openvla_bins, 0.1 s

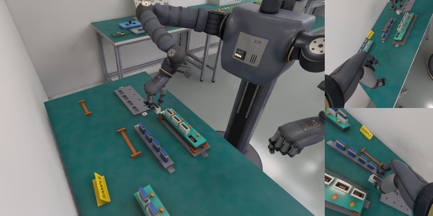R -28 -11 850, -2 77 64, -83 34 -43, 14, tips 16 32 124, 23 61 126, 7 61 125, -10 41 57, -21 41 52. L 351 123 582, 0 77 64, 100 1 -2, 27, tips 15 -18 124, 15 -76 125, 7 -43 74, -10 -40 66, -21 -39 59. Base. Camera 646, 1 -77 -64

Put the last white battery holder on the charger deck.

145 136 117 128 128 128 0 128 128 128 128 128 128 128 128 128 128 129 127 128 128 128 128 128 128 128 128 128 72 128 128 128 128 128 128 128 128 128 128 128 128 128 128 128 128 128 128
